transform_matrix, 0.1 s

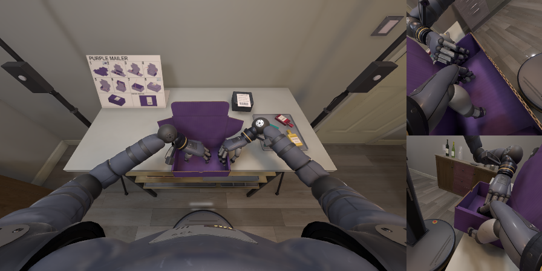R 384 -112 333, -47 19 -86, -6 97 24, 9, tips 17 37 123, 22 61 125, 4 61 125, -12 61 121, -27 63 109. L 404 28 311, -4 -1 -100, 0 100 -1, 77, tips 14 0 124, 21 -93 126, 4 -91 124, -12 -94 121, -28 -95 107. Base. Head 0 54. Camera 120 -1 919, 58 0 -81, 0 -100 0
right matrix: -0.881 -0.061 -0.469 0.384 -0.167 0.968 0.188 -0.112 0.442 0.244 -0.863 0.333; gripper: 0.009; thumb: 0.017 0.037 0.123; index: 0.022 0.061 0.125; middle: 0.004 0.061 0.125; ring: -0.012 0.061 0.121; little: -0.027 0.063 0.109
left matrix: -0.999 0.001 -0.039 0.404 0.001 1.000 -0.013 0.028 0.039 -0.013 -0.999 0.311; gripper: 0.077; thumb: 0.014 0.000 0.124; index: 0.021 -0.093 0.126; middle: 0.004 -0.091 0.124; ring: -0.012 -0.094 0.121; little: -0.028 -0.095 0.107
base: 0.000 0.000 0.000
head: 0.000 0.951

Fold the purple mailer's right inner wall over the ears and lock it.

right matrix: -0.881 -0.061 -0.469 0.385 -0.166 0.969 0.186 -0.111 0.443 0.241 -0.863 0.331; gripper: 0.010; thumb: 0.015 0.033 0.124; index: 0.021 0.057 0.125; middle: 0.004 0.057 0.125; ring: -0.012 0.057 0.122; little: -0.027 0.058 0.109
left matrix: -0.999 -0.001 -0.054 0.402 0.000 1.000 -0.019 0.032 0.054 -0.019 -0.998 0.299; thumb: 0.015 -0.001 0.124; middle: 0.004 -0.093 0.125
head: -0.002 0.950
